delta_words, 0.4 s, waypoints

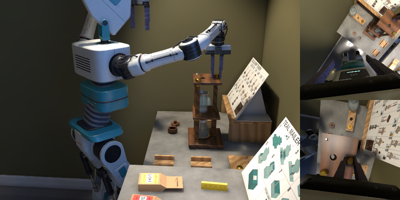R 338 448 1580, 0 100 0, 100 0 -10, 27. L -64 205 1772, 0 100 0, 61 0 -79, 128. Base. Camera 1555, -1 34 94, 100 3 0

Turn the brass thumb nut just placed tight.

R right 1 away 1 cw 1 open 12 L right 0 B500500500
